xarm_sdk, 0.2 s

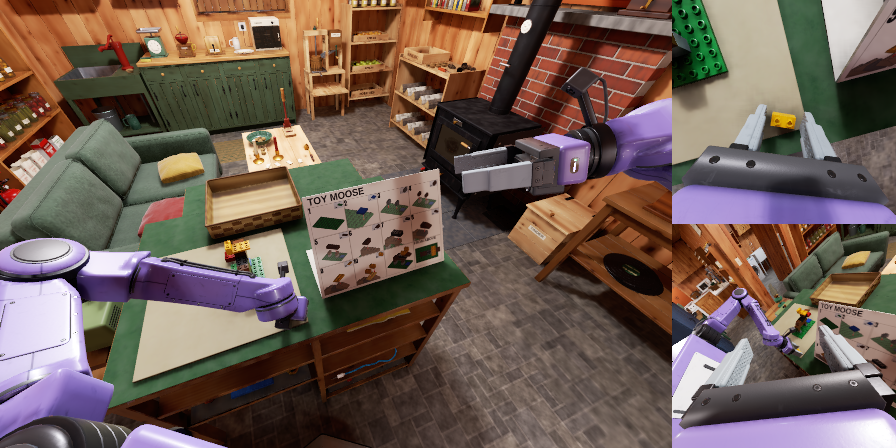R 490 -105 1314, -1 94 -33, 95 -10 -30, 94. L 411 195 881, 31 4 -95, 12 -99 0, 48. Base. Camera 130 18 1522, 70 15 -70, 21 -98 0
right.set_servo_cartesian([490.0, -104.7, 1313.7, -138.0, -63.5, 45.2])
right.set_gripper_position(850)
left.set_servo_cartesian([411.3, 195.1, 880.6, -179.9, -18.3, 7.2])
left.set_gripper_position(437)
base.move(0.0, 0.0, 0.0)

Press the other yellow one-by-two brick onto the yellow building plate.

right.set_servo_cartesian([489.9, -104.6, 1313.7, -138.0, -63.5, 45.3])
left.set_servo_cartesian([411.4, 195.1, 880.1, -180.0, -18.3, 7.2])
left.set_gripper_position(76)
